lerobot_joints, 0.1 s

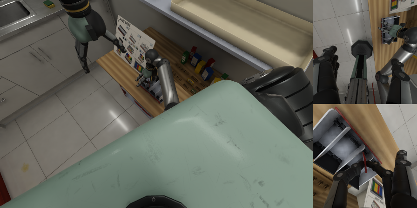R joints 19 -10 25 84 -50 -102 -41, 552 -239 114, 5 11 -99, 35 93 12, 0, tips 0 -9 145, 23 84 143, 0 8 146, -23 87 141. L joints 130 3 -110 92 -71 39 -91, 485 -39 503, 0 0 -100, 0 -100 0, 126, tips 0 76 145, 23 -74 147, 0 -74 147, -23 -74 147. Torso joints 917. Base. Head -31 66. Camera 107 -32 820, 35 -21 -91, -52 -86 0
{"right_j1.pos": 19.0, "right_j2.pos": -9.5, "right_j3.pos": 25.4, "right_j4.pos": 84.3, "right_j5.pos": -50.2, "right_j6.pos": -101.9, "right_j7.pos": -41.3, "right_grip.pos": 0, "right_thumb_x.pos": 0.0, "right_thumb_y.pos": -8.7, "right_thumb_z.pos": 144.6, "right_index_x.pos": 23.0, "right_index_y.pos": 83.6, "right_index_z.pos": 143.4, "right_middle_x.pos": 0.0, "right_middle_y.pos": 7.7, "right_middle_z.pos": 146.1, "right_ring_x.pos": -23.0, "right_ring_y.pos": 86.8, "right_ring_z.pos": 141.4, "left_j1.pos": 130.3, "left_j2.pos": 3.0, "left_j3.pos": -109.9, "left_j4.pos": 92.5, "left_j5.pos": -70.7, "left_j6.pos": 39.4, "left_j7.pos": -90.9, "left_grip.pos": 100, "left_thumb_x.pos": 0.0, "left_thumb_y.pos": 75.7, "left_thumb_z.pos": 144.9, "left_index_x.pos": 23.0, "left_index_y.pos": -74.0, "left_index_z.pos": 146.6, "left_middle_x.pos": 0.0, "left_middle_y.pos": -74.0, "left_middle_z.pos": 146.6, "left_ring_x.pos": -23.0, "left_ring_y.pos": -74.0, "left_ring_z.pos": 146.6, "t1.pos": 917.1, "forward.pos": 0.0, "left.pos": 0.0, "turn_left.pos": 0.0, "pan.pos": -31.1, "tilt.pos": 66.0}

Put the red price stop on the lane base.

{"right_j1.pos": 18.9, "right_j2.pos": -8.8, "right_j3.pos": 25.4, "right_j4.pos": 82.7, "right_j5.pos": -51.2, "right_j6.pos": -100.3, "right_j7.pos": -42.8, "right_grip.pos": 0, "right_thumb_x.pos": 0.0, "right_thumb_y.pos": 0.7, "right_thumb_z.pos": 140.4, "right_index_x.pos": 23.0, "right_index_y.pos": 88.2, "right_index_z.pos": 140.2, "right_middle_x.pos": 0.0, "right_middle_y.pos": -8.0, "right_middle_z.pos": 138.9, "right_ring_x.pos": -23.0, "right_ring_y.pos": 86.7, "right_ring_z.pos": 141.5, "left_j1.pos": 130.3, "left_j2.pos": 3.0, "left_j3.pos": -109.9, "left_j4.pos": 92.4, "left_j5.pos": -70.7, "left_j6.pos": 39.4, "left_j7.pos": -90.9, "left_grip.pos": 100, "left_thumb_x.pos": 0.0, "left_thumb_y.pos": 75.7, "left_thumb_z.pos": 144.9, "left_index_x.pos": 23.0, "left_index_y.pos": -74.0, "left_index_z.pos": 146.6, "left_middle_x.pos": 0.0, "left_middle_y.pos": -74.0, "left_middle_z.pos": 146.6, "left_ring_x.pos": -23.0, "left_ring_y.pos": -74.0, "left_ring_z.pos": 146.6, "t1.pos": 917.1, "forward.pos": 0.1, "left.pos": 0.2, "turn_left.pos": 0.0, "pan.pos": -31.1, "tilt.pos": 65.9}
